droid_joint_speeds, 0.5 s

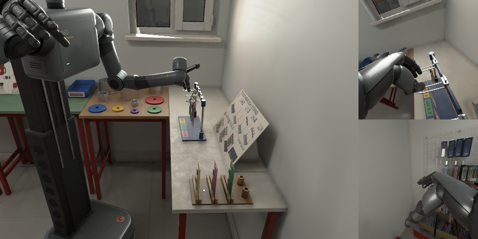R joints -31 66 80 144 -116 82 -96, 393 -376 671, 75 11 -65, 45 -80 39, 96, tips 17 -13 122, 29 106 123, 6 107 125, -18 107 121. L joints 3 10 5 101 -38 -106 115, 440 482 265, 25 27 -93, 57 -82 -8, 25, tips 17 -26 124, 25 -67 125, 6 -68 125, -13 -40 66. Torso joints 868. Base. Camera 828 -818 772, -28 84 -47, 94 33 3

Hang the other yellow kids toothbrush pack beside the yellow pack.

[0.00, 0.00, -0.01, 0.00, 0.00, -0.01, 0.00, 0.00, 0.000, 0.000, 0.000, 0.000, 0.000, 0.000, 0.000, 0.000, 0.000, 0.000, 0.000, 0.000, -0.01, -0.05, -0.06, -0.04, -0.04, 0.01, 0.07, 0.74, 0.000, 0.000, 0.000, 0.000, 0.000, 0.000, 0.000, 0.000, 0.000, 0.000, 0.000, 0.000, 0.000, 0.000, 0.000, 0.000]
